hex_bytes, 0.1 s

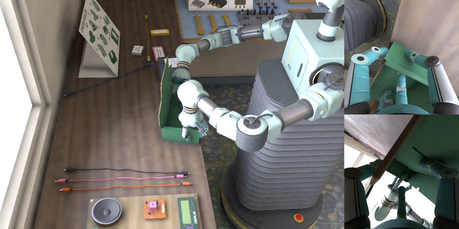R 57 1039 1177, -15 49 -86, 99 9 -12, 80, tips 0 -48 147, 42 24 147, -41 24 147. L 113 1048 985, 9 99 6, -58 10 -81, 26, tips 0 20 149, 32 -20 147, -4 -3 144. Base. Camera 1892, 2 69 72, 100 -3 0

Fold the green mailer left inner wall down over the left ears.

80080080080080080049A8008008008008008008008008008037FC8097A3731821ED3800800800800800800800800800800800800
